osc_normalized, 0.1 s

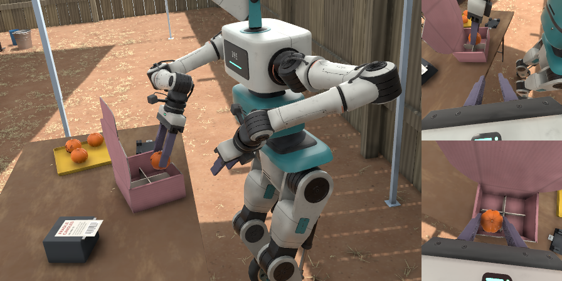R 456 52 929, 41 3 -91, 8 -100 0, 60. L 324 286 974, 18 -67 -72, -97 -26 0, 39. Base. Camera 706 1440 1633, -27 -86 -42, -94 34 -9

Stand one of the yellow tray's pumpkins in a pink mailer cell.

[0.001, 0.001, -0.012, 0.000, 0.000, 0.000, 0.15, 0.000, 0.000, 0.000, 0.000, 0.000, 0.000, 0.38, 0.000, 0.000, 0.000]
